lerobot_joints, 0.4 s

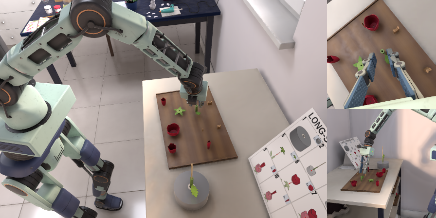R joints -13 54 8 88 33 34 83, 558 302 887, 1 44 -90, 100 -5 -1, 29. Torso joints 433. Base. Camera 624 -424 1629, -19 66 -73, 98 20 -8
{"j1.pos": -13.0, "j2.pos": 54.4, "j3.pos": 8.5, "j4.pos": 87.7, "j5.pos": 33.3, "j6.pos": 34.1, "j7.pos": 83.0, "grip.pos": 21, "t1.pos": 433.2, "forward.pos": 0.0, "left.pos": 0.0, "turn_left.pos": 0.0}

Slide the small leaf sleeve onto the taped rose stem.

{"j1.pos": -15.0, "j2.pos": 58.2, "j3.pos": 8.0, "j4.pos": 86.1, "j5.pos": 34.0, "j6.pos": 30.7, "j7.pos": 84.2, "grip.pos": 21, "t1.pos": 433.2, "forward.pos": -0.2, "left.pos": -0.1, "turn_left.pos": 0.0}
